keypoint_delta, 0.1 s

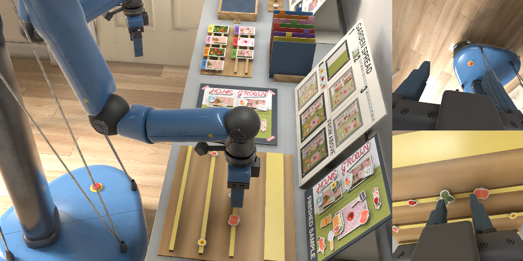R 97 901 774, 0 100 0, -8 0 -100, 43. L -205 917 1457, 0 100 0, 23 0 -97, 94. Base. Camera 953, 0 67 74, 100 0 0

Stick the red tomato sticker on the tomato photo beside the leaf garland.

R494503467501501499498501499 B500500500
